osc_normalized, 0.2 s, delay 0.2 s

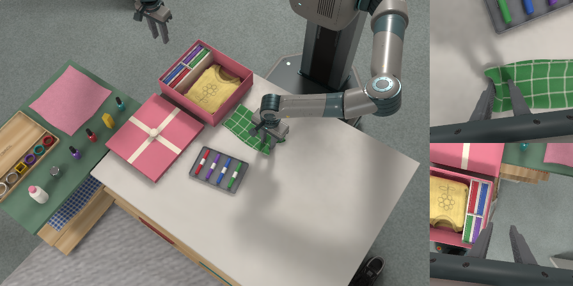R 566 -419 198, 0 0 -100, 3 -100 0, 39. L 637 119 13, 0 -2 -100, -4 -100 2, 31. Base. Camera 1302 512 1527, -32 -33 -89, -59 80 -8

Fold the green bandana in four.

[0.000, 0.000, 0.000, 0.000, 0.000, 0.000, 0.39, -0.005, -0.015, 0.000, 0.000, 0.000, 0.000, 0.64, 0.000, 0.000, 0.000]
